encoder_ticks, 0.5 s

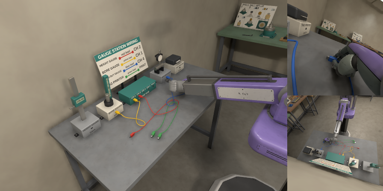R joints 2 71 181 -65 -79 126, 702 -214 855, 21 -45 -87, -25 -88 40, 10, tips 19 56 114, 21 81 124, 4 80 123, -8 25 75, -19 28 73. Torso joints 700. Base. Camera 63 926 1720, 56 -59 -58, -76 -65 -6
2073,2851,181,1304,1153,3477,10,19,56,114,21,81,124,4,80,123,-8,25,75,-19,28,73,700,0,0,2048

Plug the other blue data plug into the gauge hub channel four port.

2073,2851,181,1304,1157,3476,0,18,61,110,21,55,120,4,57,122,-8,26,77,-16,29,72,699,0,0,2048
